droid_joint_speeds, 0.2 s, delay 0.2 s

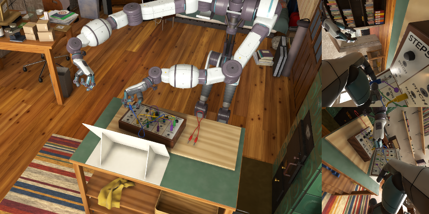R joints 84 59 -82 38 137 -67 -127, 786 -693 1005, 49 -8 -87, 16 99 0, 35, tips 23 20 140, 23 96 142, 9 54 93. L joints 70 -9 -85 64 -8 -49 4, 785 -379 962, 87 22 -44, -24 97 0, 0, tips 24 -42 133, 27 -69 136, 9 -56 78. Torso joints 554. Base. Camera 1869 211 2044, -71 -26 -66, -38 92 4

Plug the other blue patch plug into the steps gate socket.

[0.01, 0.00, 0.00, 0.01, 0.00, 0.00, 0.00, 0.70, 0.000, 0.000, 0.000, 0.000, 0.000, 0.000, 0.000, 0.000, 0.000, -0.03, 0.01, -0.02, -0.01, -0.03, 0.10, 0.36, 1.00, 0.000, 0.000, 0.000, 0.000, 0.000, 0.000, 0.000, 0.000, 0.000, -0.002, 0.000, 0.000, 0.00]
